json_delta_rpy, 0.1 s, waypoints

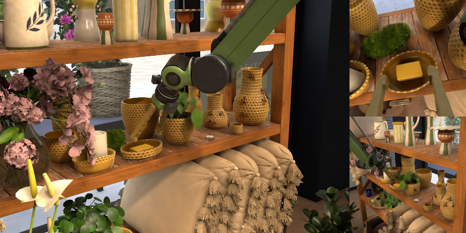R 764 325 77, 58 0 -82, -1 -100 0, 80. Camera -232 1081 450, 73 -64 -25, -66 -75 -1

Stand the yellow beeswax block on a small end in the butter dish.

{"arm": {"position": {"x": 15.6, "y": -0.4, "z": -22.3}, "rotation": {"roll": -0.1, "pitch": 0.1, "yaw": 0.1}}}
